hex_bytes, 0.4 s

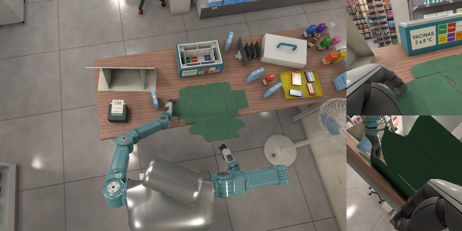R 322 1489 232, -16 83 53, -25 -56 79, 0, tips 14 42 123, 21 50 125, 4 48 124. L 25 1481 511, 50 84 22, 27 9 -96, 60, tips 21 -13 124, 21 -89 126, 6 -87 124. Base. Camera 2278, 0 96 30, 100 0 0

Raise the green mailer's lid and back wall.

8CD99485B482747883FFF7F87CE80D80682C8077FF813807800800800800800800490800800800800800800800800800800800800
